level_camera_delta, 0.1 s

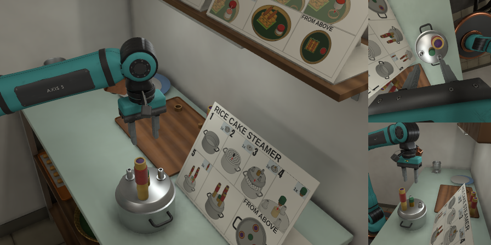R -109 678 874, 0 100 -1, -90 0 -43, 50. Camera 968, -1 59 81, 100 1 0

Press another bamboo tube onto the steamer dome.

R513528570500500500500
